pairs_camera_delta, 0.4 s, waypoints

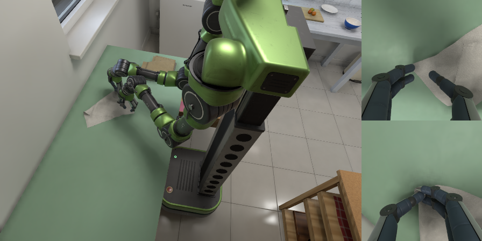R -405 -201 1339, -17 52 83, 82 55 -17, 0, tips 0 -4 141, 12 7 144, -12 6 144. L -306 -76 1249, -8 57 82, -97 -21 6, 28, tips 0 23 146, 12 -22 146, -12 -22 146. Base. Camera 1190, 9 -57 -82

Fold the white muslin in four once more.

R: position x=+0 y=+1 z=+0 rotation rx=+0.3 ry=+0.4 rz=+0.0 thumb thumb_x=+0 thumb_y=+11 thumb_z=-5 index index_x=+0 index_y=-10 index_z=-5 middle middle_x=+0 middle_y=-11 middle_z=-5 | L: position x=-6 y=+7 z=+17 rotation rx=-0.6 ry=+0.6 rz=+1.4 thumb thumb_x=+0 thumb_y=+0 thumb_z=+0 index index_x=+0 index_y=+0 index_z=+0 middle middle_x=+0 middle_y=+0 middle_z=+0 | base forward=+0 left=+0 turn_left=+0.0
